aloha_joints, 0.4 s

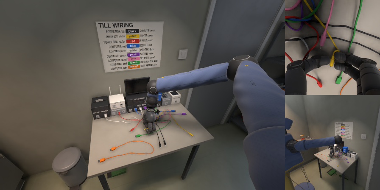R joints 100 45 -117 108 -64 5 -36, 710 -243 810, -3 11 -99, -99 -14 2, 10, tips 0 -18 159, 15 14 160, -15 15 160. Torso joints 663. Base. Head -17 32. Camera 142 -33 1500, 81 -24 -54, -29 -96 0
[1.741, 0.783, -2.041, 1.891, -1.118, 0.081, -0.623, 0.07, 0.000, -0.018, 0.159, 0.015, 0.014, 0.160, -0.015, 0.015, 0.160, 0.663, 0.000, 0.000, 0.000, -0.296, 0.561]

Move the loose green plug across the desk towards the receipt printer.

[1.740, 0.783, -2.041, 1.892, -1.117, 0.081, -0.624, 0.12, 0.000, -0.021, 0.159, 0.015, 0.020, 0.160, -0.015, 0.019, 0.160, 0.663, 0.000, 0.000, 0.000, -0.296, 0.561]
